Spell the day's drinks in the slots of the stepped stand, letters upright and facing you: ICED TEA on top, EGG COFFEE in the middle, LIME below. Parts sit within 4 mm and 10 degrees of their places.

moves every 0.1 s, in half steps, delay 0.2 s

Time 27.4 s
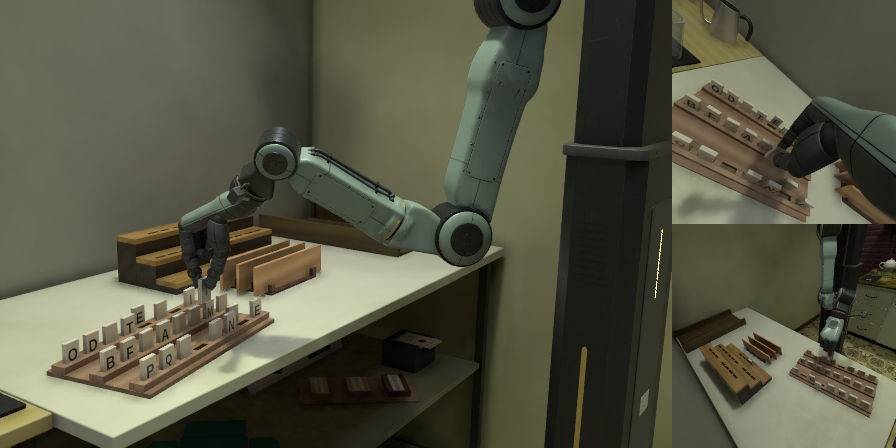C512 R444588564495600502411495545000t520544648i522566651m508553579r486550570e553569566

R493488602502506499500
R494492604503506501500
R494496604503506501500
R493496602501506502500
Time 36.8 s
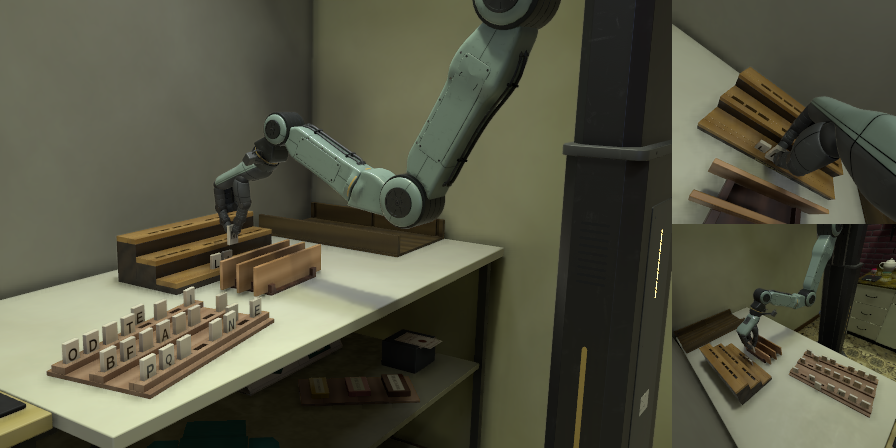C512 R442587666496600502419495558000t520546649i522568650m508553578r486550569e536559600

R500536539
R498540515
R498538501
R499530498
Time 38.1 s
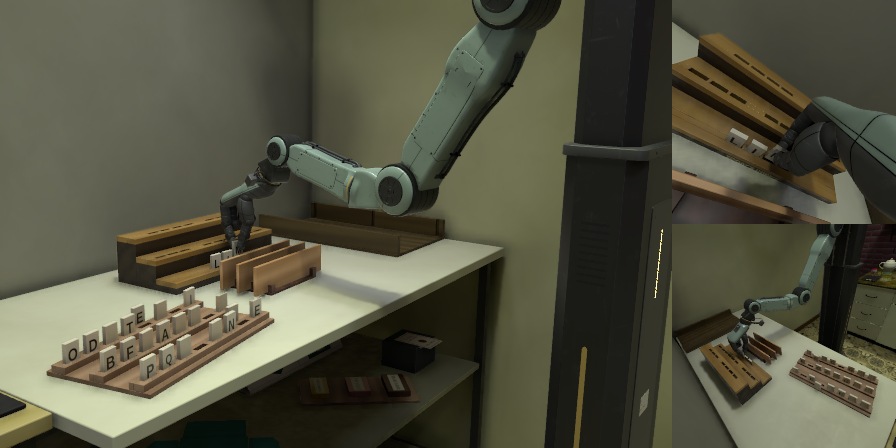C512 R442600681495600503421494561000t520546649i522568650m508553578r486550569e535556607

R502514499
R500510500
R500504500
hold
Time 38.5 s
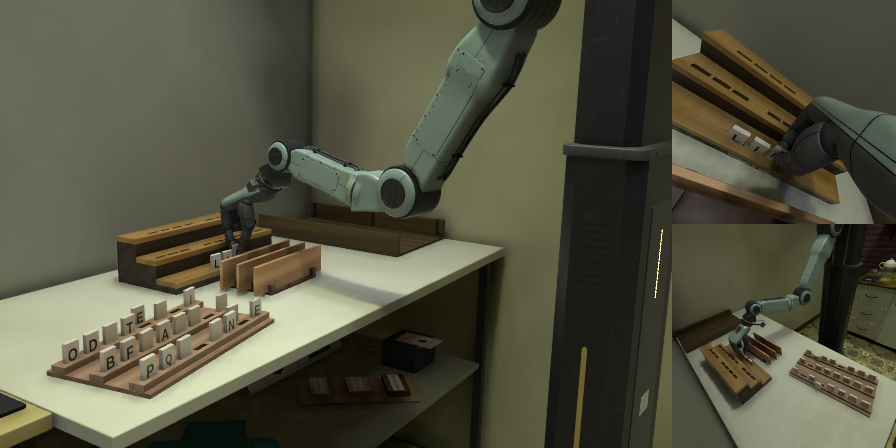C512 R443603681494600505421493560000t520546649i522568650m508553578r486550569e536556606

hold
R500504500t500505499i500496499m500501500r500501500
R500508500t500502500i500499500m500501500
R500508500t500499500i500501500m500499500r500499500
R500506500m500499500r500499500
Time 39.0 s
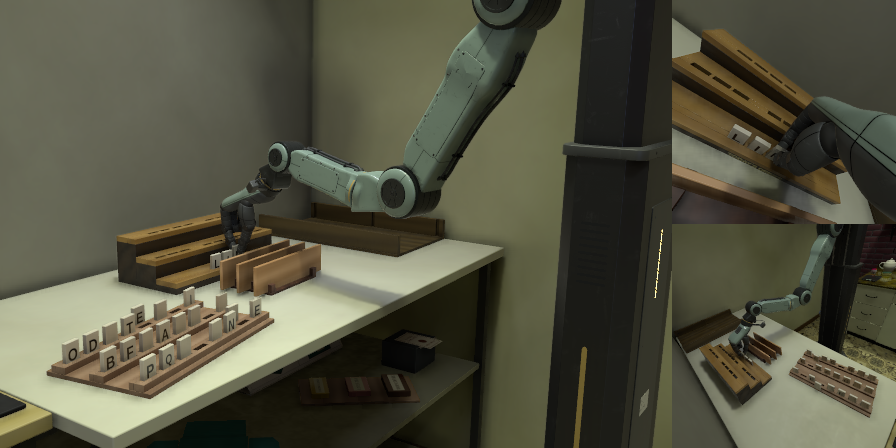C512 R443603681494600505421493560000t520546649i522568650m508553578r486550569e536556606

R500504500t500499500
R500500500t500499500i500501500
R500484500t500497500i499503500
R499470498t500494500i499506500m500500502r500500503
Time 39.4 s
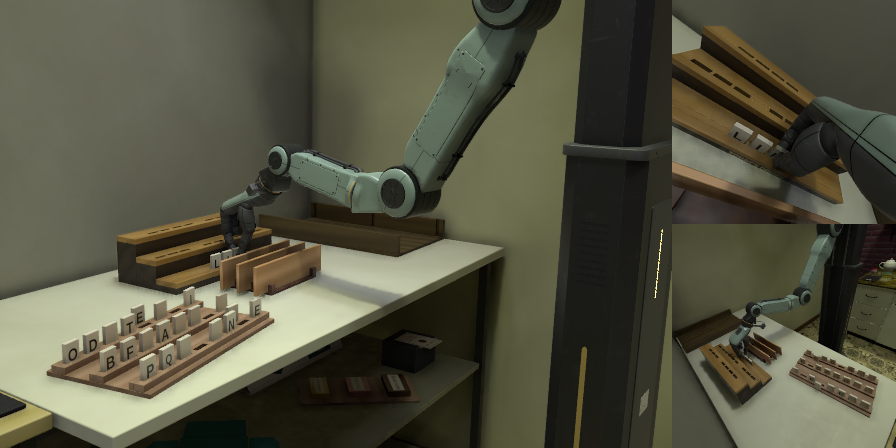C512 R443605681494600505421493560000t519544649i522570650m508553578r486549569e536556606

R496464486i499505500m500501505r500499506
R492466470i500502500m500500505r500499507
R485472444500498500500m500500503r500499506
R478478420499496498500m500500503r500500504
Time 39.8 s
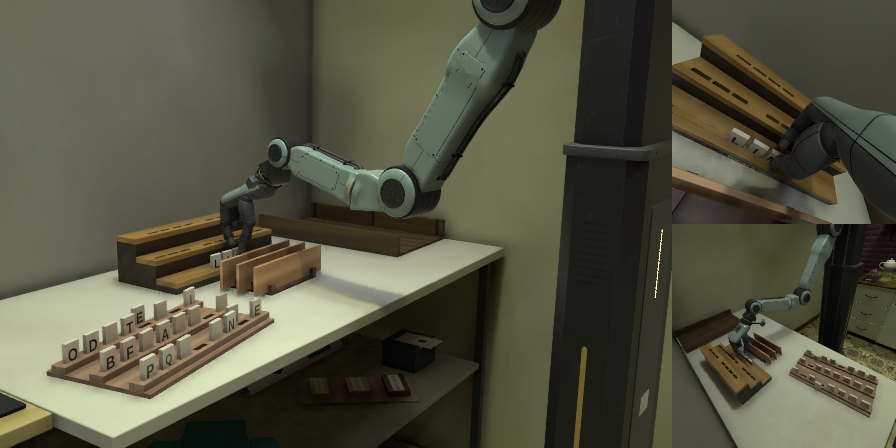C512 R442599680494600505421492560005t519539649i521574650m508553580r486549572e536557605

R472484405499494498500r500500503
R470488399499494498500m500500503
R469490397499494498500m500500503
R470494399
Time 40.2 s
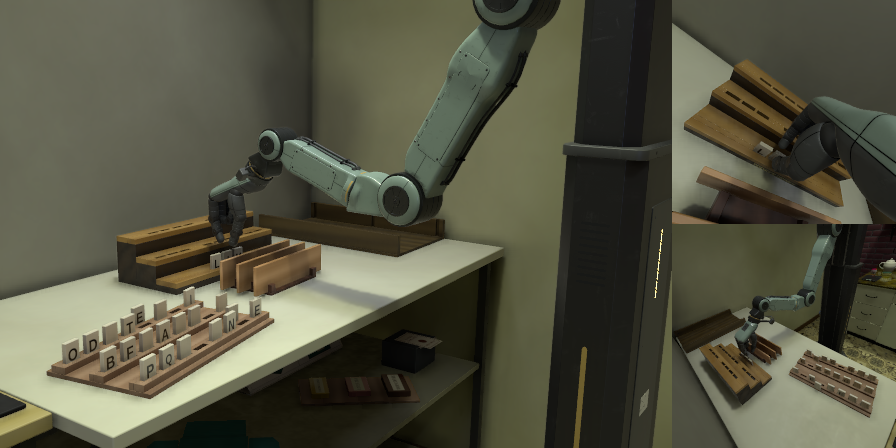C512 R438594664494600505419493558007t519538649i521575650m508553585r486548579e536559598

R470496399498496501500m500500503
R471498396498494501500
R471498396497494499500
R470498399499494498500
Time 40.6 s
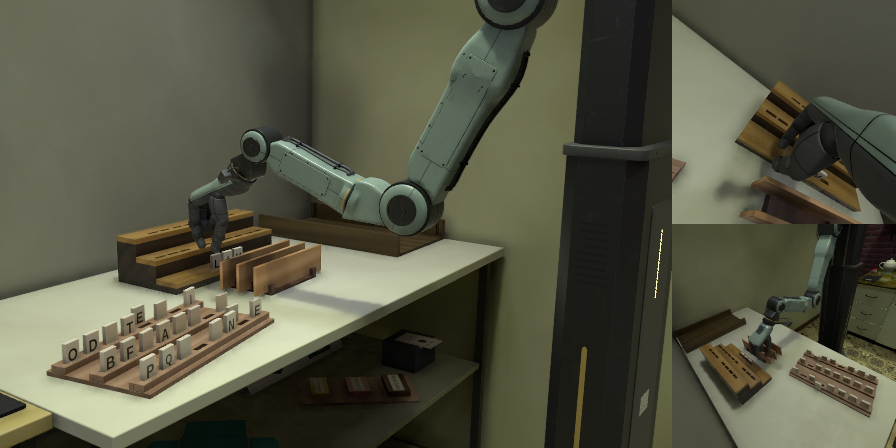C512 R431592641495600504417493556007t519538649i521574650m508553588r486548580e536561589

R470502399499494498500
R469504397497494499500
R469504397497494499500
R470506399500494500500
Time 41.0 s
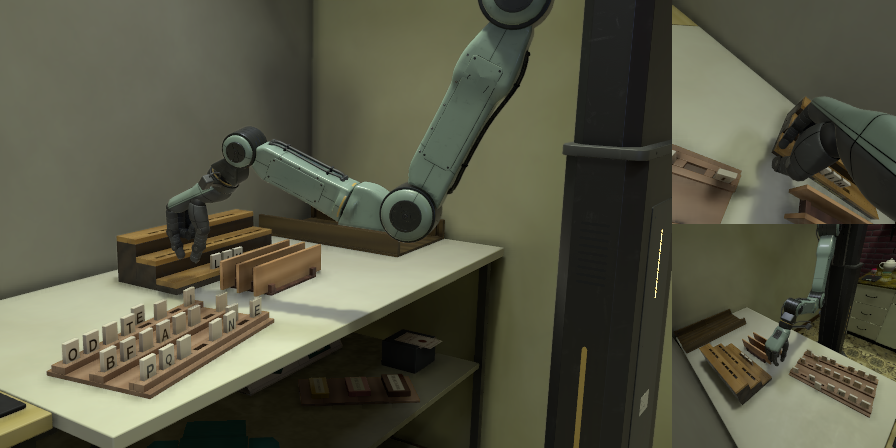C512 R425592618495600504415494552006t519538649i521574650m508553589r486548580e535562582

R472510398500494500500
R471512401497494499500
R473514407
R477520418498496501500
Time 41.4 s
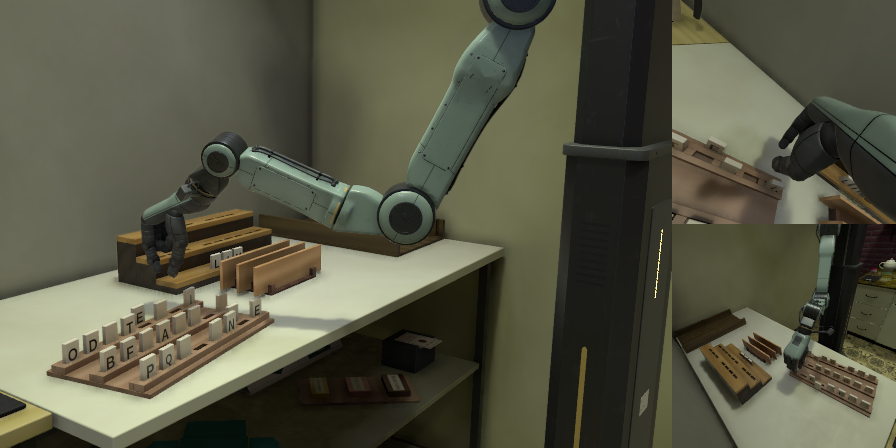C512 R418594595495600503413494548006t519538649i521574650m508553589r486548580e532562575

R485522444
R491520468
R495512487
hold
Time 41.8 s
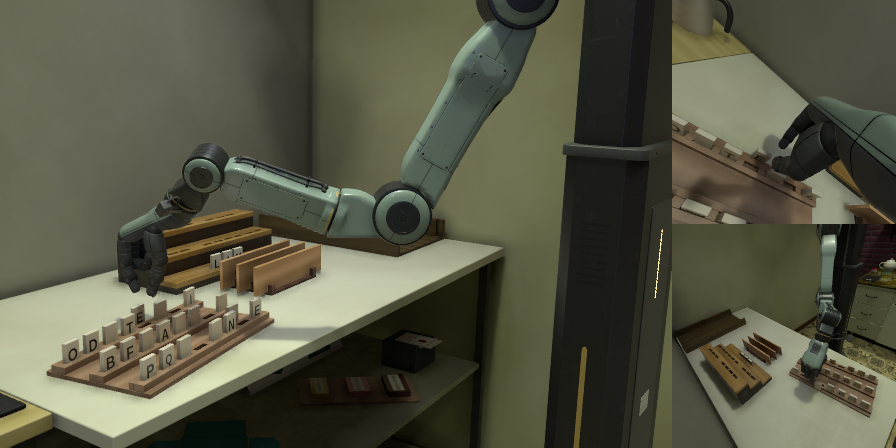C512 R413598578496600503411495546006t519538649i521574650m508553589r486548580e529560569

hold
hold
R500512496500498500500
R498522492t500503500i500499500
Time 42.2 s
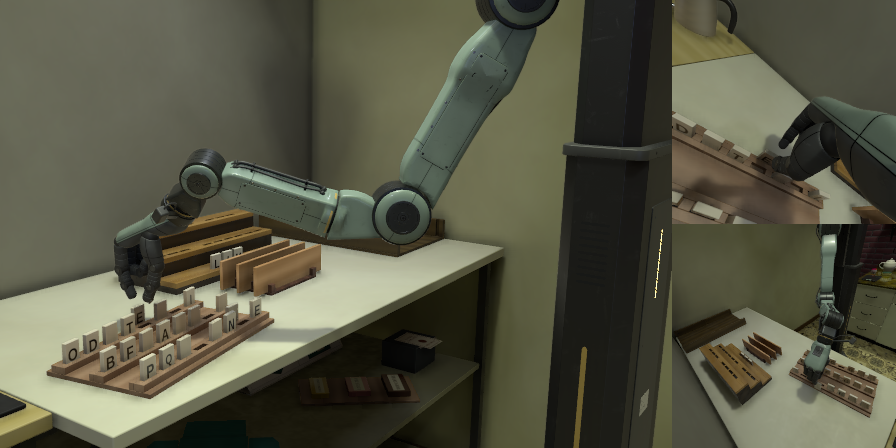C512 R412600576495600502411495546006t519538649i521574650m508553589r486548580e528560569

R498528492t500506500i500495500
R497524495500498500500
R499518498t500506500i500495500
R500510500500500500500t500505500i500495500
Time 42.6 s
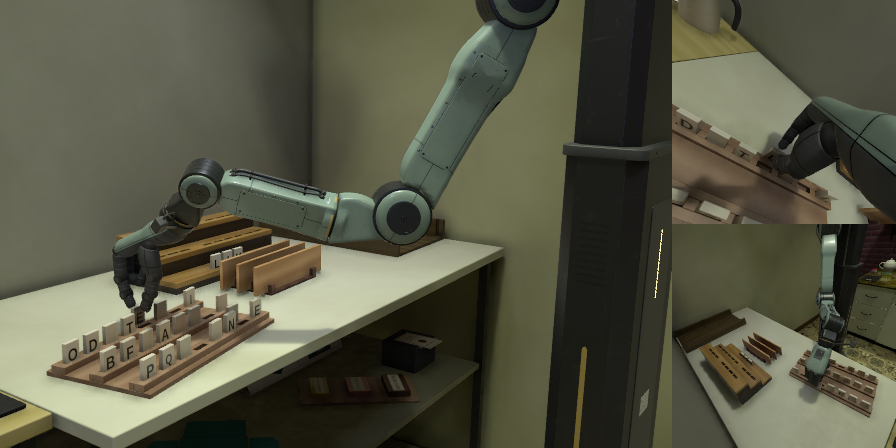C512 R412604575495600502411495545002t519542649i521572650m508553589r486548580e529560568

Rt500505500i500495500
R500502500t501503499i501497499
Rt501506497i501493497m500500497r500500497
R500500500i501494497m500500496r500500496
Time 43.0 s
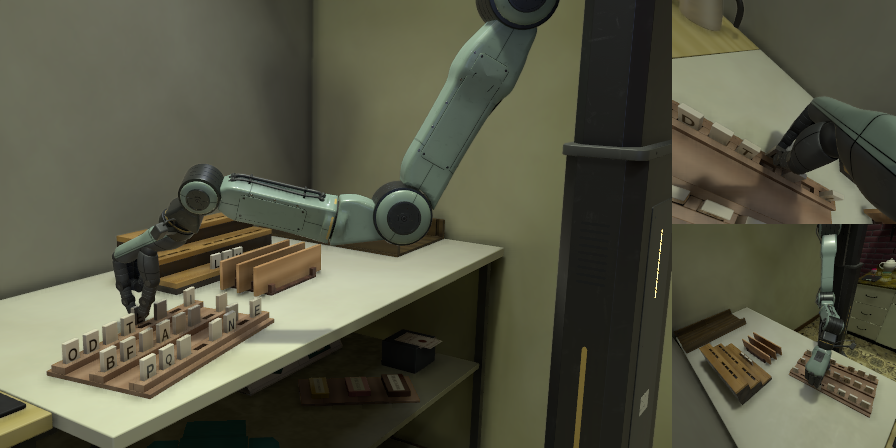C512 R412606575496600502411495545000t519545650i521569651m508553589r486548580e529560568

R500488500t501509498i501492498
R501472502m500500496r500500497
R504456511m500500496r500500497
R509448527500502500500
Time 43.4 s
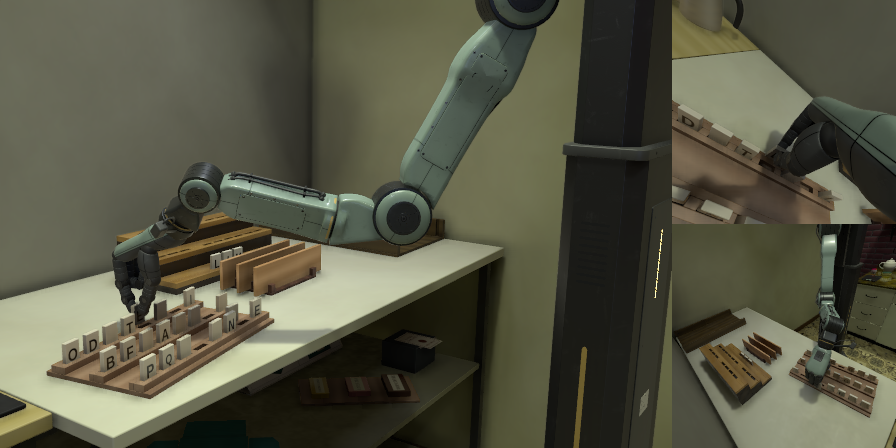C512 R412605575496600502411495545000t519546649i522568650m508553585r486548576e529560568

R517450555m500500496r500501497
R526458582500504500500
R529466597500506500500
R531474603m500501498r500501498
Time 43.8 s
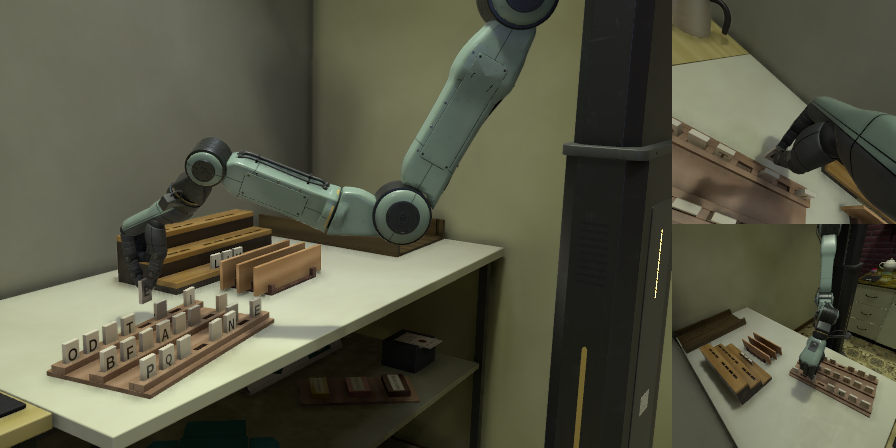C512 R415594583495600502411495546000t519546649i522568651m508553581r486549572e529560570

R532480604500504500500
R533484603500506500500
R533488603502506499500
R532490604502506499500
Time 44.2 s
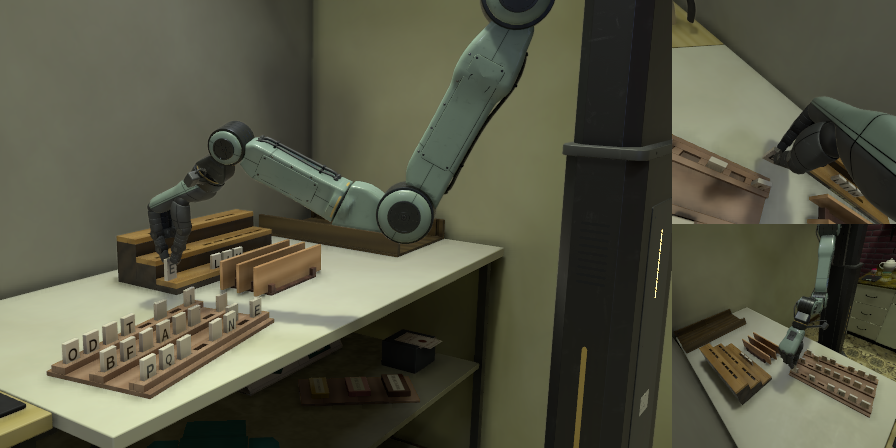C512 R422589606495600502413494549000t519546649i522568651m508554578r486550570e532562578

R532492604500506500500
R532494604500506500500
R532498604502506499500
R532500604502506499500
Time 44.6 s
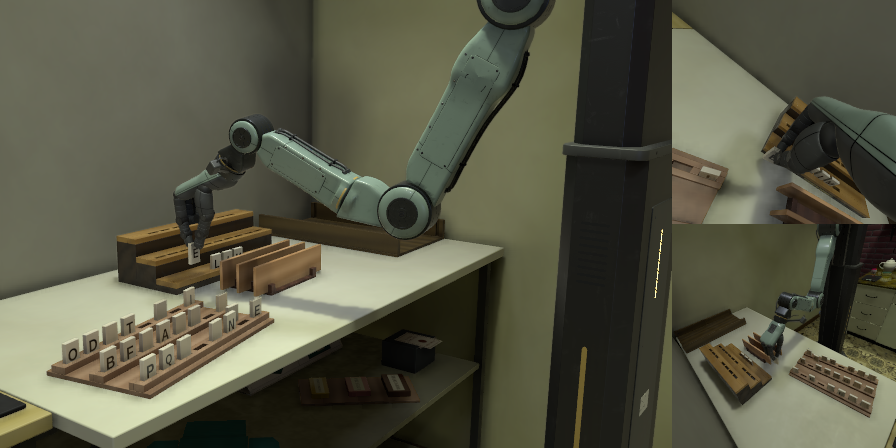C512 R429587629495600502415495553000t519546649i522568651m508554578r486550570e534562585

R533500603500506500500
R533502603500506500500
R532504604503506501500
R532506604503506501500
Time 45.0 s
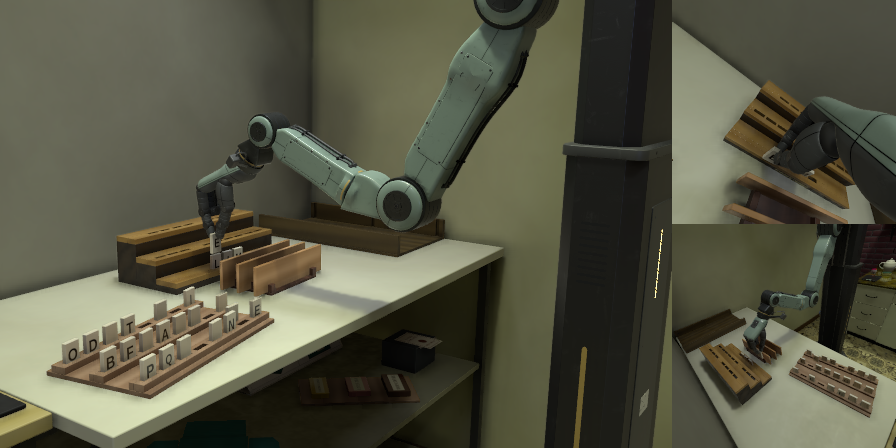C512 R436587653496600502417495556000t519546649i522568651m508554578r486550570e535560594

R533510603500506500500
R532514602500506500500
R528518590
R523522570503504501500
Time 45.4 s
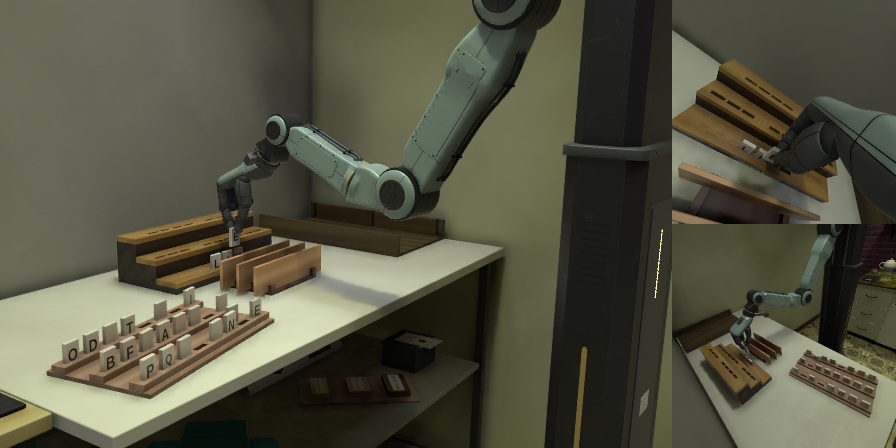C512 R443589676496600502420495560000t519546649i522568651m508554578r486550570e535557604

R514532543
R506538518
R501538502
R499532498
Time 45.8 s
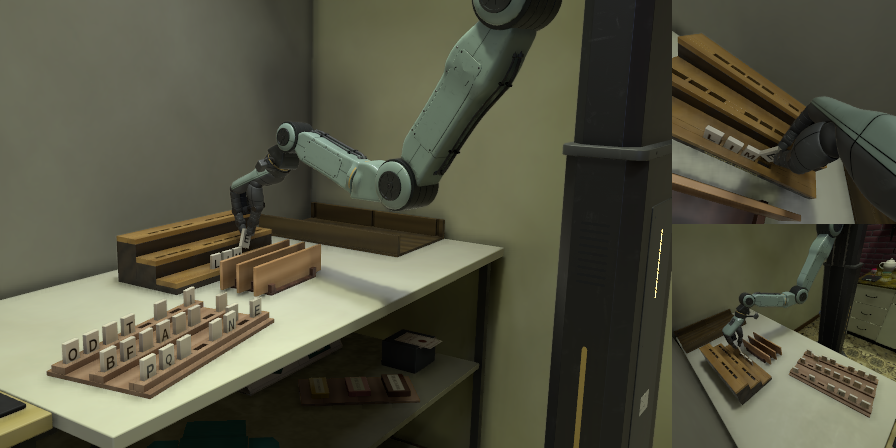C512 R448594689495600503421495561000t519546649i522568651m508554578r486550570e535554611

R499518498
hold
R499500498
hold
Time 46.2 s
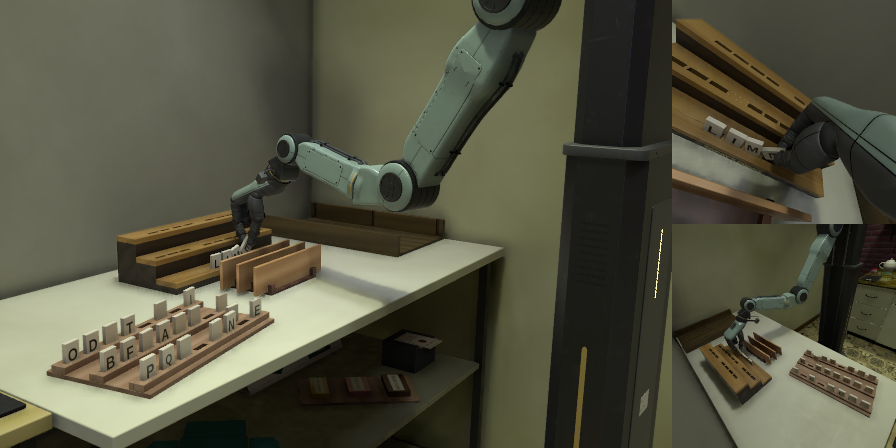C512 R448600689496600503421494561000t519546649i522568651m508554578r486550570e536554611

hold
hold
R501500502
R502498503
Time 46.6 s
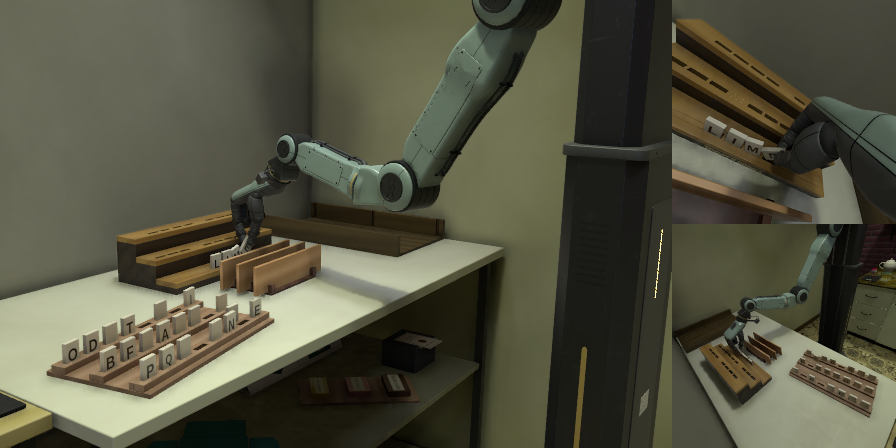C512 R448600689495600504421494561000t519546649i522568651m508554578r486550570e536554611

R504496507
R506494510
R506492510
R505488509
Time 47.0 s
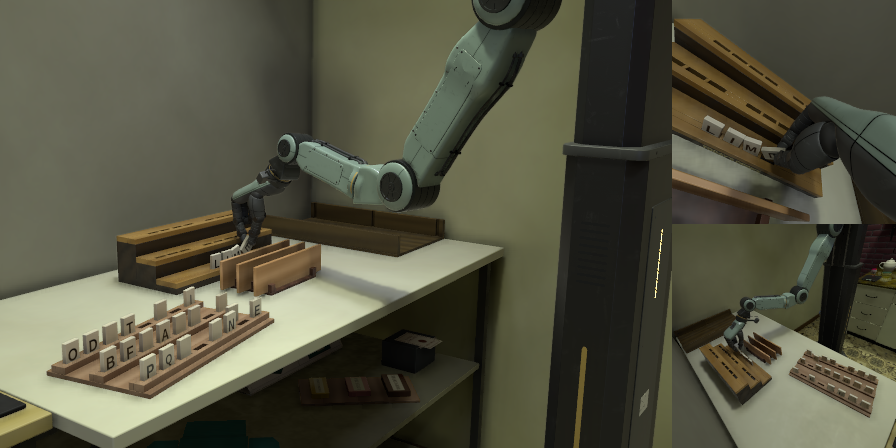C512 R448599690495600504421494561000t519546649i522568651m508554578r486550570e536554611

R503476505
R498464504502500499500
R485456509510500494500
R472454516519500489500
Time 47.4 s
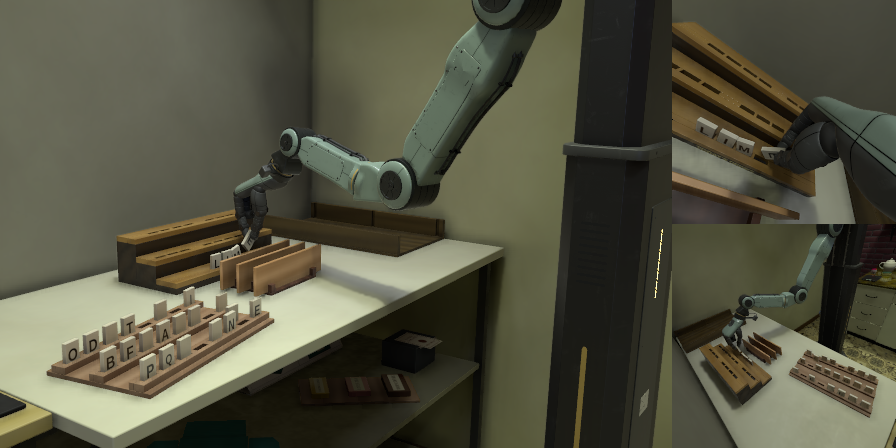C512 R449595692495600504421494561000t519546649i522568651m508554578r486550570e536554612

R466458520526500485500
R462466522529500483500
R462472522531502482500
R463478524531502482500
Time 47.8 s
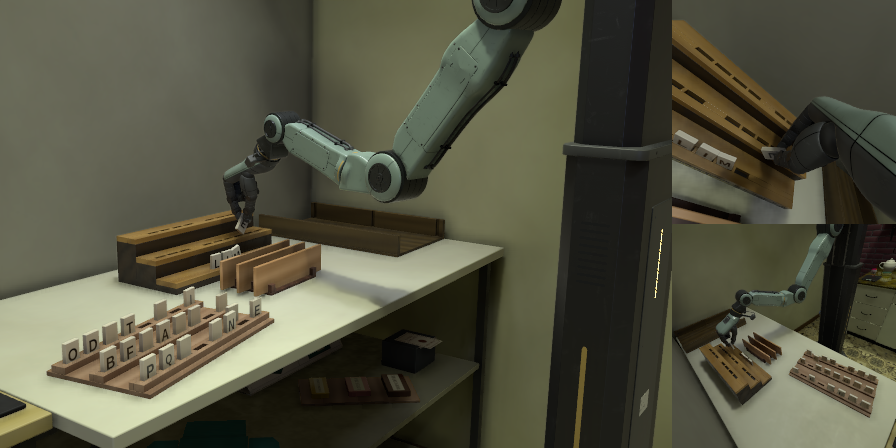C512 R443586697504598519421492560000t519546649i522568651m508554578r486550570e530550613

R463480524531500482500
R462484522529500483500
R462488522529500483500
R463492524531500482500
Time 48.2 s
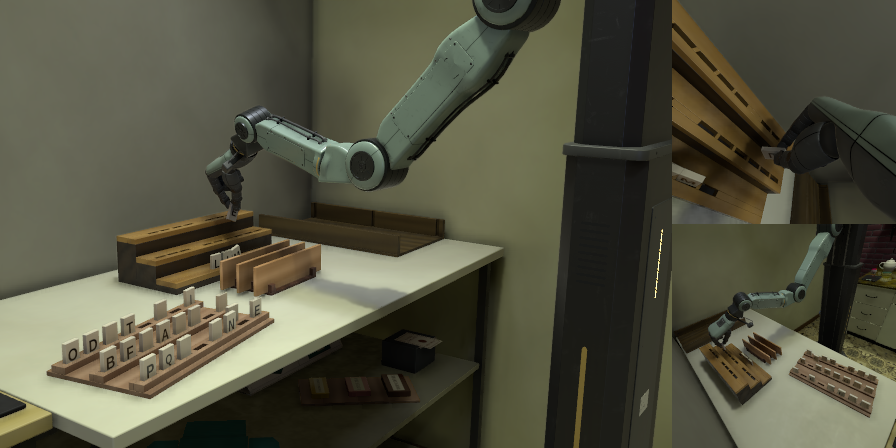C512 R436581703518590540420490559000t519546649i522568651m508554578r486550570e521544613

R467498522529500485500
R470502520523500488500
R479508515517500490500t502507497r500501499
R486512508510500494500
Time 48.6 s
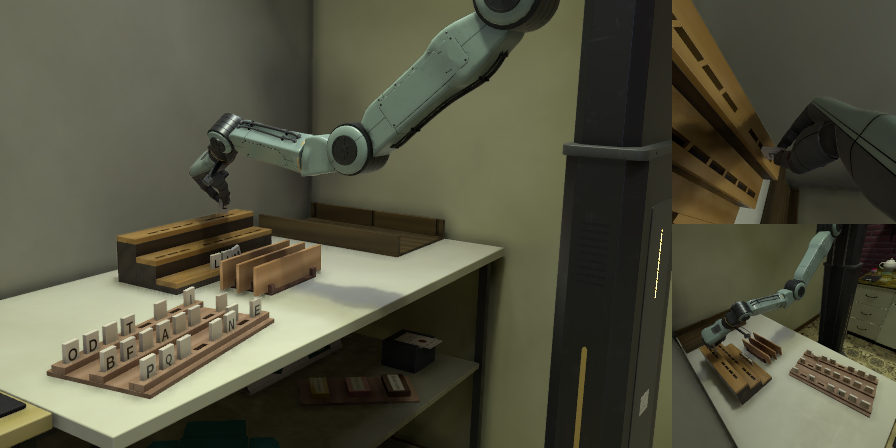C512 R428579709529576558419487557000t519546649i522568651m508554578r486550570e511537613

R495512503
hold
hold
hold
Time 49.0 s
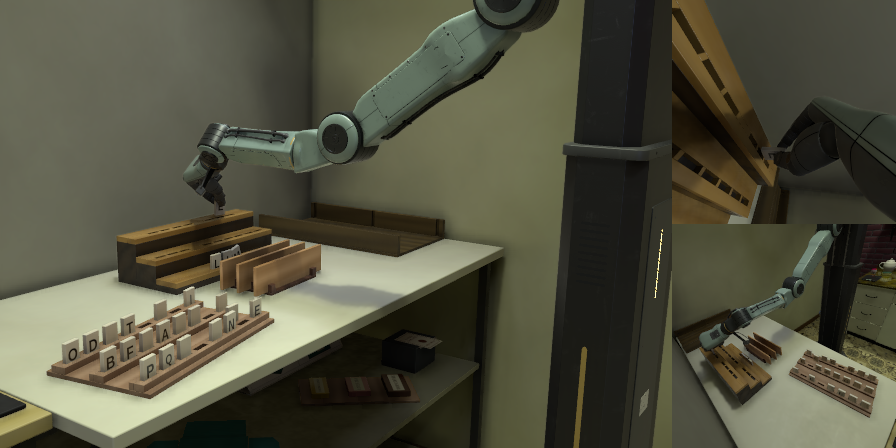C512 R426580711532571563418487556000t519546649i522568651m508554578r486551569e507532614

R502504499503494498500
R502508499506490499500
R502512499504492500500
R502514499
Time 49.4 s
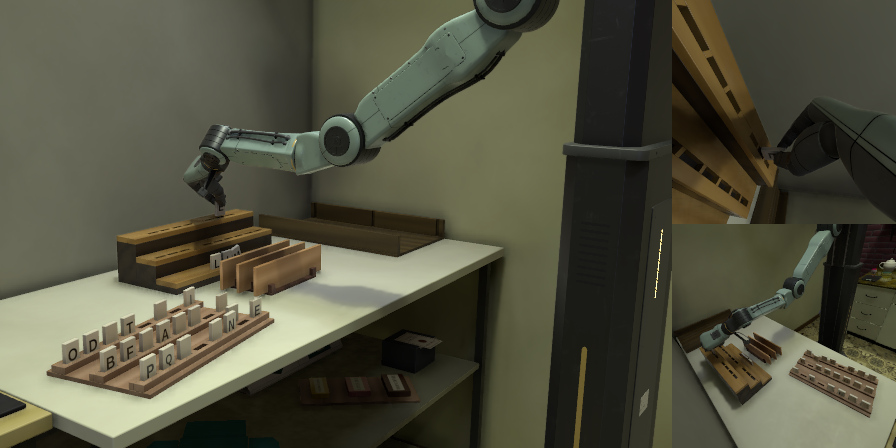C512 R426581711530570565417487554000t519545649i522568651m508554578r486551569e507533614

hold
hold
R500500500
hold
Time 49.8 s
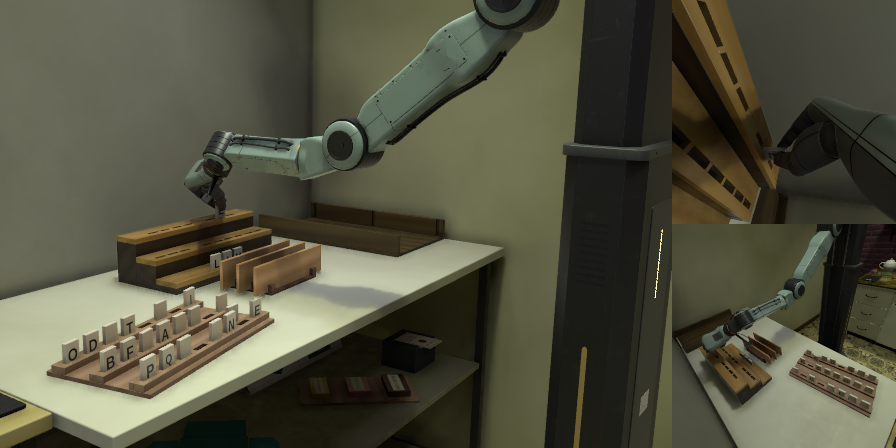C512 R426583711529569566415486551000t519545649i522568651m508554578r486551569e509535613

R500502500t502506499i501494498
R500506500t500502500i500498500
R500508500t500499500i500501500
R500506500
R499504498t500499499i500501499
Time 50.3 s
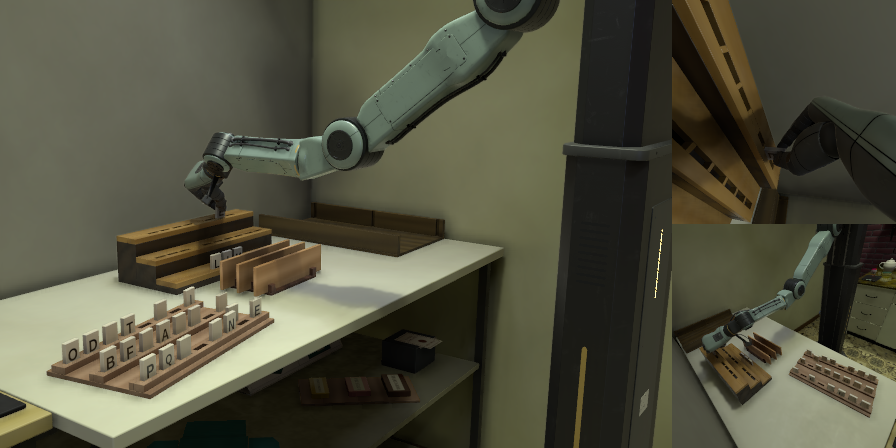C512 R426584711529569566415486551000t519545649i521569651m508554578r486551569e509535613

R499504498i500501500
R500500500t500497500i499503500
R500486500t500494500i499507500m500500502r500499503
R502472499i499505499m500501504r500499506
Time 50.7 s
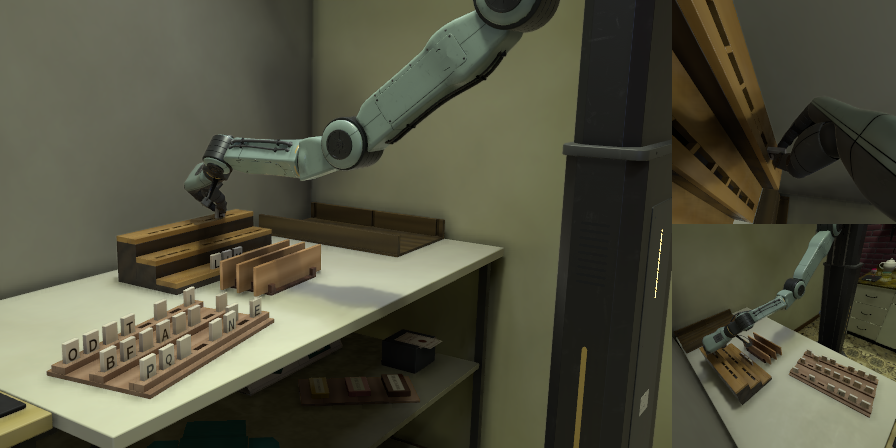C512 R426585711529569566415486551000t519543648i521570651m508554578r486551569e509534613

R503466489i500503500m500499508r500499506
R507470477498500501500m500500505r500499506
R516482453492500502500r500499505
R524490435489500504500m500500503r500499504
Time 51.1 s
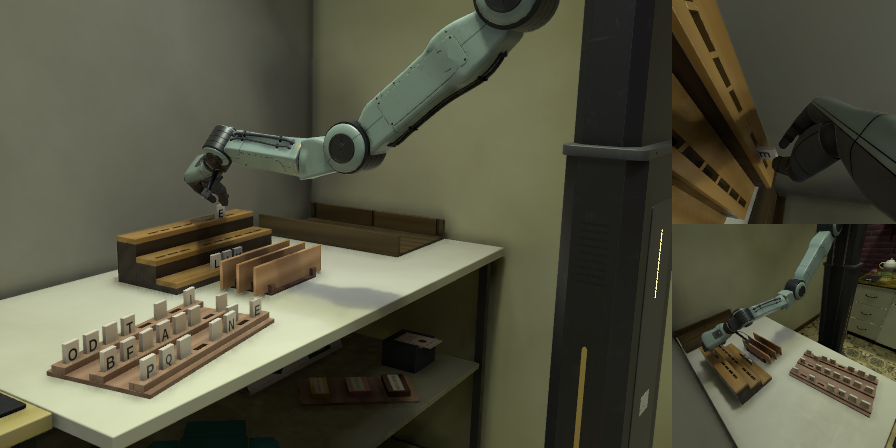C512 R426579709528569566415486551008t519538648i521575650m508553584r486550575e510536612

R529496420487498505500
R532500409485498506500
R532504402482500506500m500500502
R532508402481500507500
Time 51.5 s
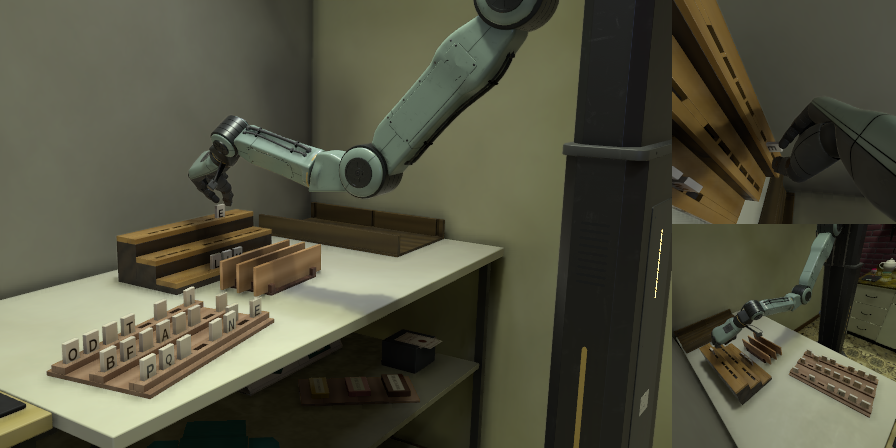C512 R432577694524576560415487551007t519538648i521575651m508553588r486549579e517546605

R532510402481498507500m500499502
R533512403481498507500
R533512403481500507500
R533514403481500507500
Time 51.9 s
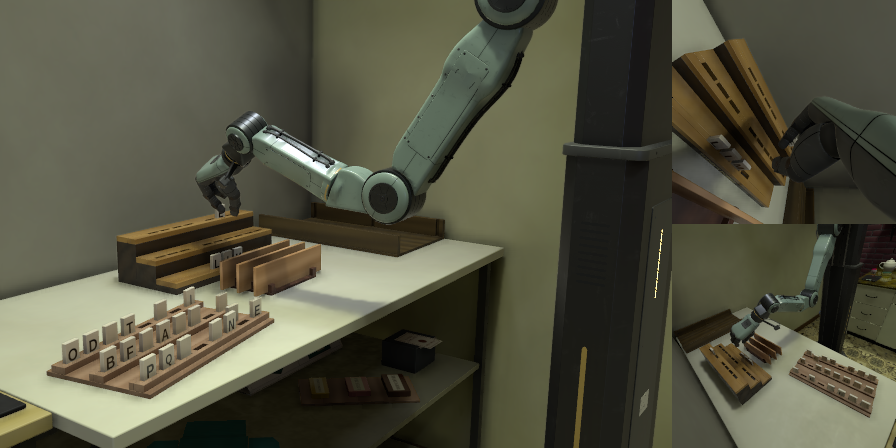C512 R438579671518585550415488551007t519538648i521575651m508553590r486549579e528556595

R532516402481498507500
R533516403479498508500
R533516403479498508500
R533518403481498507500
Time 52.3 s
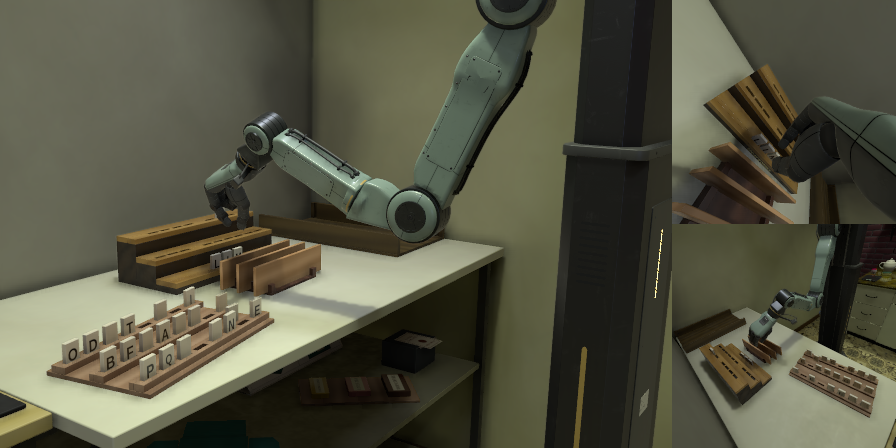C512 R445582649512592538415490551007t519538648i521575651m508552590r486549579e539563586

R533520403481500507500
R532522404481500507500
R532524404481498507500
R533524403481498507500
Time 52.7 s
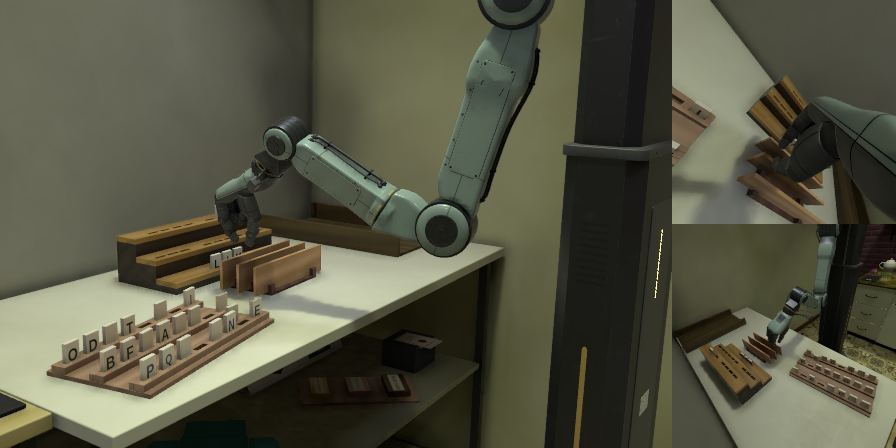C512 R453586627506597525414492551007t519538648i521575651m508552590r486549579e551568578

R533526406481498507500
R531530407481498507500
R530532413482498506500
R526532422485498506500
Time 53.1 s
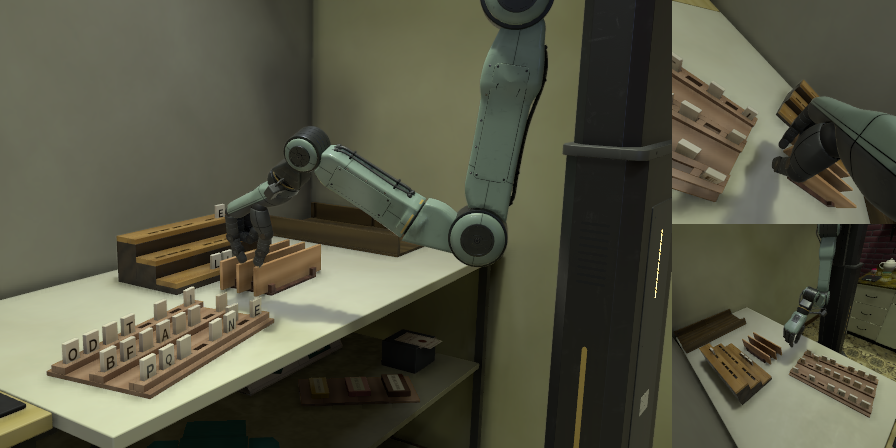C512 R459591606499599512414493550007t519538648i521575651m508552590r486549579e564570573

R519530442489500504500
R512526465494500501500
R503518486
R501508497
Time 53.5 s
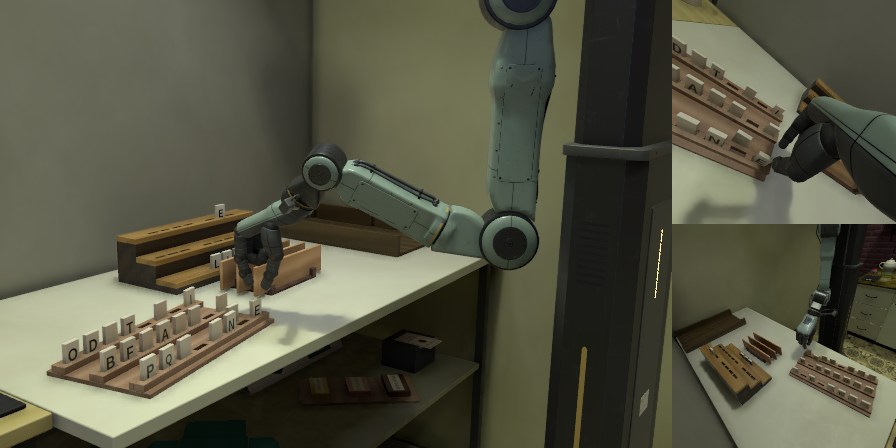C512 R465598590496600503414495550007t519538648i521575651m508552590r486549579e576571570

hold
hold
R497512495
R495524491498500501500t500501500i500497499
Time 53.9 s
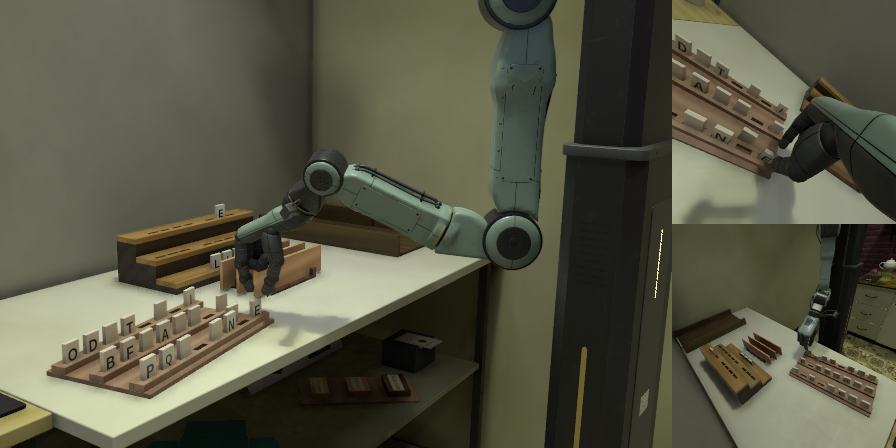C512 R465600589496600503414495550007t519538648i521575651m508552590r486549579e577571570

R495526491t500504500i500494500
R497524495
R499518498t500504500i500495500
R500510500t500504500i501494500
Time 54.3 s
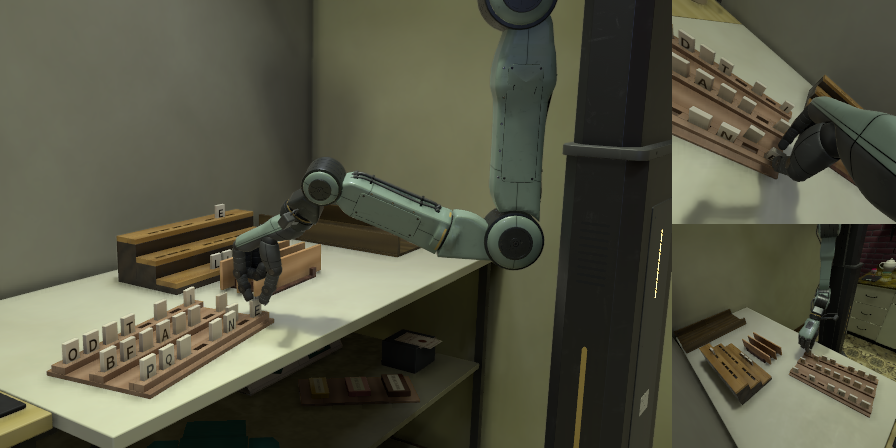C512 R464604588495600502414495550003t519540648i521571650m508552590r486549579e578571570

R500506500t500504500i501494500
Rt500501500i500496500
Rt501503499i501495498m500500499r500500499
R500496500t501506498i501493497m500499496r500500496
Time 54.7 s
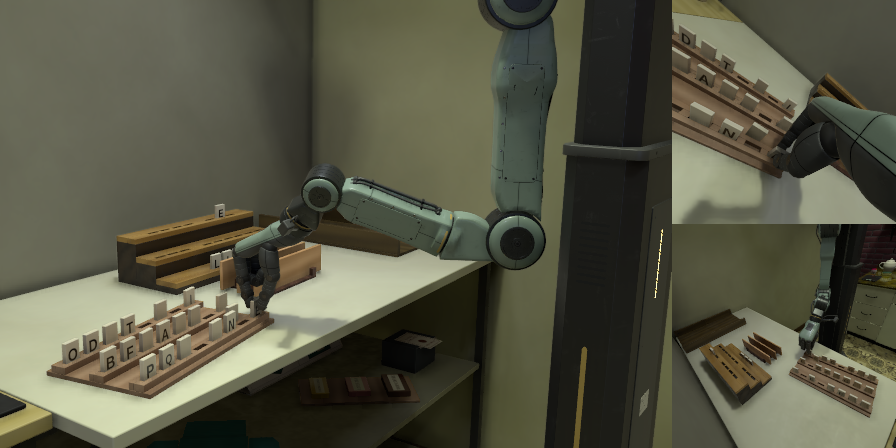C512 R464607588495600502414495550000t519543649i522567651m508552590r486549579e578571570

R500486500
R499474503t501508498i501492498m500500496r500500496
R499462510m500500496r500500497
R496450521m500500496r500500497
